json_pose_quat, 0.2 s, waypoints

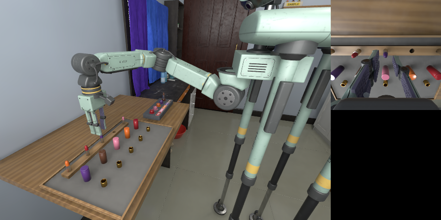R 709 256 89, 0 0 -100, -4 -100 0, 30. Base. Camera 313 681 419, 25 -87 -43, -96 -29 1
{"arm": {"position": [0.709, 0.256, 0.089], "rotation": [0.002, 1.000, -0.022, -0.001], "gripper": 0.030}, "base": [0.000, 0.000, 0.000]}

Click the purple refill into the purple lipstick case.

{"arm": {"position": [0.709, 0.256, 0.079]}}
